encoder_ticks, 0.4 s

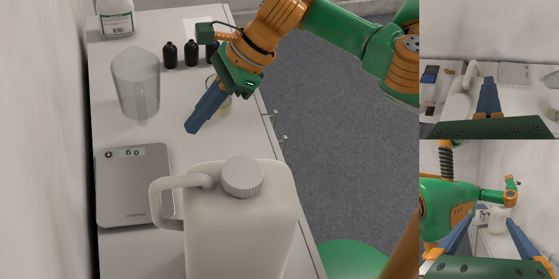R joints 44 53 -21 99 -29 90 -62, 273 -88 427, -36 93 -7, 93 36 5, 80. L joints 89 -12 56 121 102 99 -50, 318 427 358, 34 45 -82, 80 -60 0, 0. Torso joints 875. Camera -7 876 965, 36 -55 -76, -83 -56 2
2554,2652,1807,3176,1722,3074,1342,80,3063,1917,2686,3421,3207,3173,1479,0,875

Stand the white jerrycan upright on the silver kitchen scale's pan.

2554,2653,1807,3177,1722,3073,1342,80,3064,1914,2652,3466,3143,3177,1509,67,875
